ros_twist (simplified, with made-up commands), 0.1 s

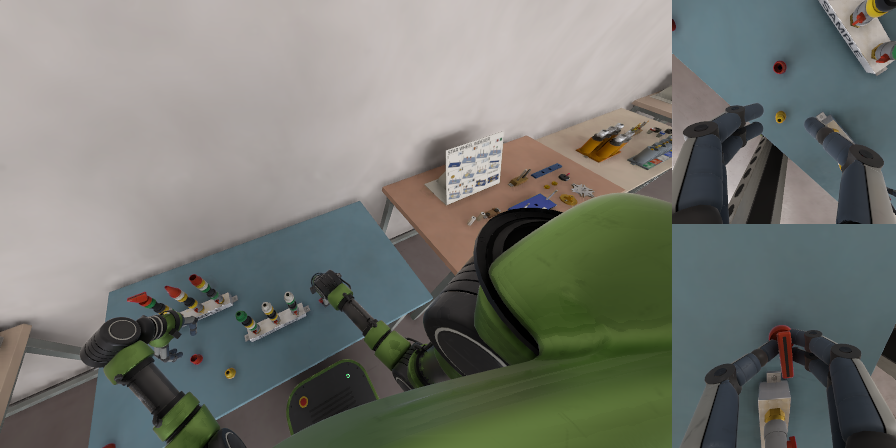R 413 -130 850, -13 -2 -99, -98 -14 13, 7, tips 0 -13 145, 12 12 146, -12 11 146. L 420 331 1019, -9 9 -99, 65 -74 -13, 45, tips 0 32 145, 12 -31 146, -12 -31 147. Base. Camera 100 -32 1788, 55 -26 -79, -43 -90 0

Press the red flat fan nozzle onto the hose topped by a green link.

right_twist: {linear: {x: -0.008, y: 0.005, z: 0.213}, angular: {x: 0.00, y: -0.01, z: -0.11}}
right_gripper: {position: 0.000}
right_thumb: {thumb_x: 0.000, thumb_y: 0.043, thumb_z: -0.038}
right_index: {index_x: 0.000, index_y: -0.037, index_z: -0.026}
right_middle: {middle_x: 0.000, middle_y: -0.046, middle_z: -0.025}
left_twist: {linear: {x: -0.085, y: 0.198, z: -0.080}, angular: {x: 0.00, y: 0.00, z: 0.00}}
left_gripper: {position: 0.045}
left_thumb: {thumb_x: 0.000, thumb_y: 0.000, thumb_z: 0.000}
left_index: {index_x: 0.000, index_y: 0.000, index_z: 0.000}
left_middle: {middle_x: 0.000, middle_y: 0.000, middle_z: 0.000}
cmd_vel: {linear: {x: 0.000, y: 0.000}, angular: {z: 0.00}}
